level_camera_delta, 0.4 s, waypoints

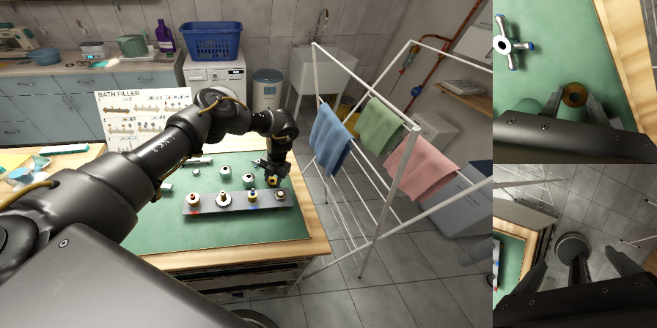R 394 325 57, 0 100 0, 64 0 -77, 110. L 108 624 503, 0 100 0, 82 0 -58, 43. Base. Camera 651, 0 72 69, 100 0 0

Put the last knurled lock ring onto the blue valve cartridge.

R500500500 L488440486500489500490 B500500500
